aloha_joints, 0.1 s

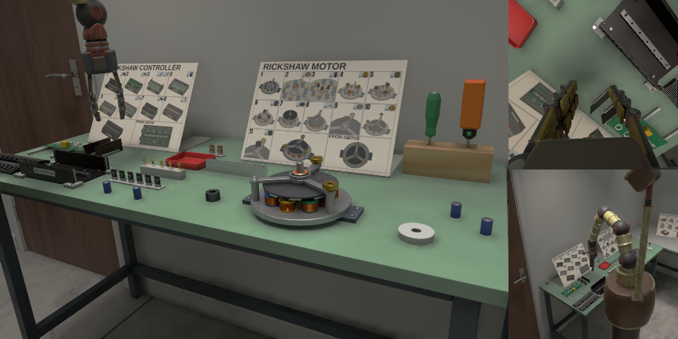R joints 59 28 41 86 -2 25 113, 312 -474 147, -1 -2 -100, -16 99 -1, 55. Torso joints 408. Base. Camera -963 -748 361, 94 -11 -32, -13 -99 -5
[1.030, 0.481, 0.715, 1.496, -0.027, 0.436, 1.979, 0.42, 0.408, 0.000, 0.000, 0.000]

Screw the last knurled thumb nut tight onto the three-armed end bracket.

[0.941, 0.466, 0.709, 1.505, 0.000, 0.451, 1.947, 0.42, 0.408, 0.000, 0.000, 0.000]
